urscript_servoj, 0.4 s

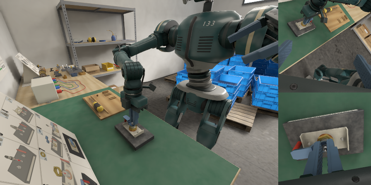R joints 75 13 -87 82 -106 89 -113, 475 -12 68, 1 -3 -100, -4 100 -3, 10. L joints 8 55 40 140 -61 92 13, 284 230 350, 34 -76 -55, -75 -57 34, 110. Torso joints 460. Base. Camera 716 337 388, -56 -72 -42, -78 63 -3
servoj([1.3066, 0.2227, -1.5183, 1.4229, -1.8448, 1.5476, -1.9784]) # right
rq_move(232) # right
servoj([0.1425, 0.9604, 0.6977, 2.4445, -1.0604, 1.6034, 0.2294]) # left
rq_move(0) # left
set_torso([0.460])
set_base([0.000, 0.000, 0.0000])

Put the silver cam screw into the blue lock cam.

servoj([1.2666, 0.2014, -1.4605, 1.4026, -1.8940, 1.5857, -1.1519]) # right
rq_move(255) # right
